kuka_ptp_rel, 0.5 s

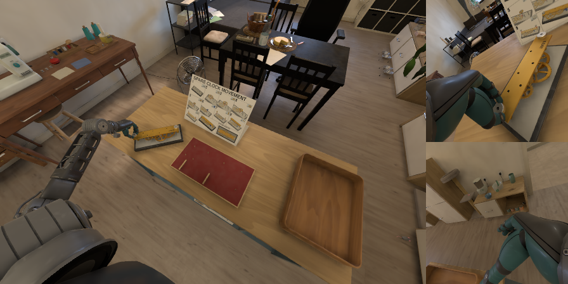R joints -56 11 69 144 55 -58 86, 255 -553 292, 78 25 -57, 9 -95 -29, 96, tips 15 -12 123, 21 106 124, 4 106 125, -13 107 122. L joints -32 40 45 91 59 -56 -16, 324 699 92, -1 0 -100, -95 -32 1, 18, tips 15 -30 124, 23 -62 125, 5 -63 124, -10 -41 57. Torso joints 417. Base. Head 36 59. Camera 215 40 786, 42 31 -85, 59 -81 0

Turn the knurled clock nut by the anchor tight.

R: PTP_REL {A1 0.05, A2 0.11, A3 0.02, A4 -0.05, A5 -0.02, A6 -0.04, A7 0.05}
L: PTP_REL {A1 13.39, A2 14.23, A3 -11.71, A4 -27.02, A5 29.60, A6 -22.94, A7 -62.55}
L: GRIP(3.1)
L: SET_ring({ring_x 0.0, ring_y -1.7, ring_z -1.4})
